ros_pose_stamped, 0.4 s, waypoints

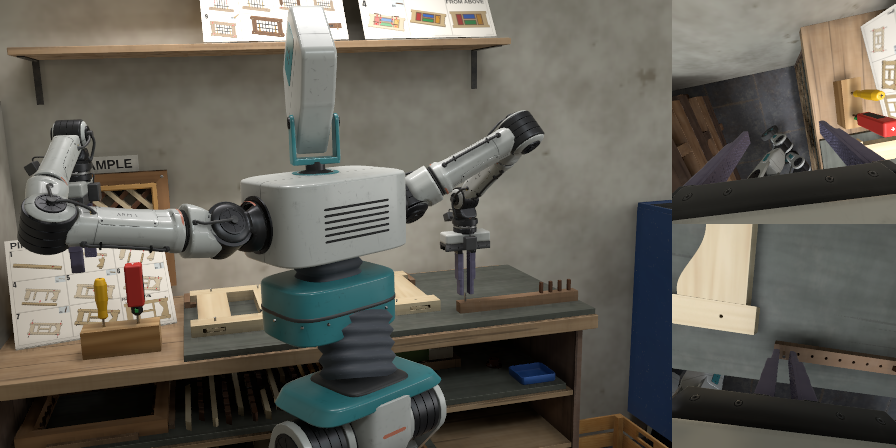R 120 -534 81, 0 0 -100, -43 -90 1, 18. L 330 419 306, 0 0 -100, 88 -47 0, 128. Base. Camera -1072 835 620, 78 -60 -19, -62 -79 -4
right_pose: {position: {x: 0.1201, y: -0.5344, z: 0.0808}, orientation: {x: 0.976, y: -0.219, z: -0.002, w: 0.002}}
right_gripper: {position: 0.0176}
left_pose: {position: {x: 0.3305, y: 0.4193, z: 0.3060}, orientation: {x: 0.858, y: 0.513, z: 0.001, w: 0.002}}
left_gripper: {position: 0.1280}
base: {forward: 0.0000, left: 0.0000, turn_left: 0.000}

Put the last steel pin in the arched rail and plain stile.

right_pose: {position: {x: 0.1201, y: -0.5345, z: 0.0768}, orientation: {x: 0.976, y: -0.220, z: -0.001, w: 0.001}}
left_pose: {position: {x: 0.3304, y: 0.4194, z: 0.3060}, orientation: {x: 0.858, y: 0.513, z: 0.001, w: 0.002}}
